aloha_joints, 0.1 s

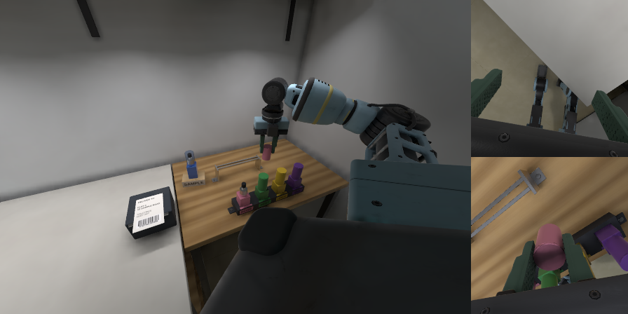R joints 106 99 -62 108 96 -101 67, 356 -566 147, 1 -1 -100, -84 -54 0, 32. L joints 151 34 -90 105 118 -99 73, 442 134 272, 0 0 -100, 0 -100 0, 110. Torso joints 342. Head -57 34. Camera 183 -74 460, 45 -69 -57, -84 -54 0
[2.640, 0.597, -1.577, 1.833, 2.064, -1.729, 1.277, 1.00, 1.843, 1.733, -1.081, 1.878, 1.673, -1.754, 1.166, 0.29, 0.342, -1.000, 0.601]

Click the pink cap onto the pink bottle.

[2.640, 0.597, -1.577, 1.833, 2.063, -1.728, 1.277, 1.00, 1.847, 1.675, -1.024, 2.000, 1.705, -1.800, 1.227, 0.00, 0.342, -0.999, 0.601]
